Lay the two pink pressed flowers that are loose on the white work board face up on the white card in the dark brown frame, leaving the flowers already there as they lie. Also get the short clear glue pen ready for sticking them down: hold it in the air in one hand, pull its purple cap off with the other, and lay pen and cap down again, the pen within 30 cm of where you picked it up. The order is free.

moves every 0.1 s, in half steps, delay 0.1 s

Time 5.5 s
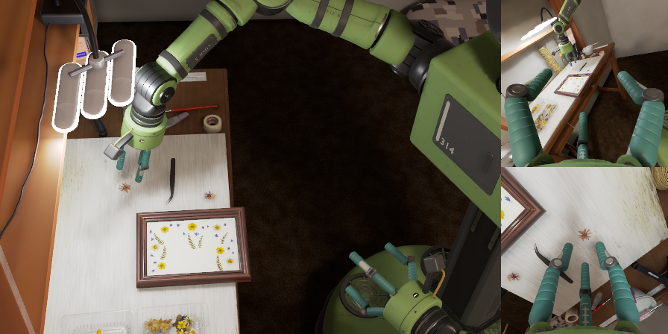C551 R445819509475596490403475503041e511739554 L550790434438507578578499562102e637828412

R609438560475488506500 L500500500
R597448552479488505500
R584456544482490503500
R574460535484490502500
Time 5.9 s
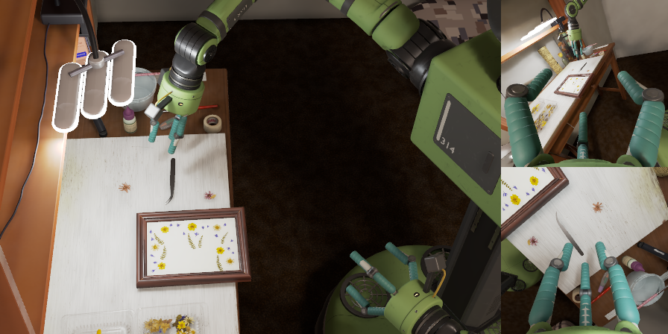C551 R462809519472593476404471501041e525741582 L551790434438507578578500562102e637828412

R572460531485490504500e556706558
R574460531483490505500e553712528
R576460535481492507500
R587464523475494510500
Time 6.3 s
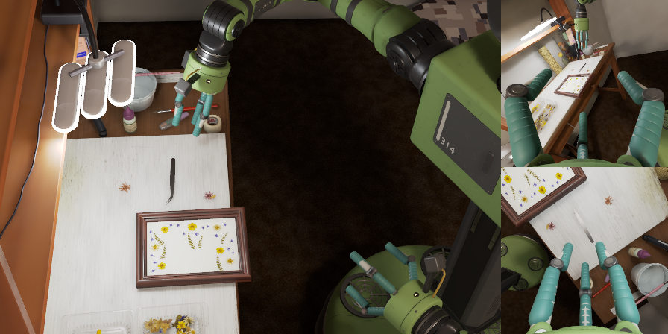C551 R474802524471589465405468498041e535770594 L550790434438507578578500562102e637828412

R597468499470496515500
R588488456467500521500
R564510415467506523500
R519534392477510520500
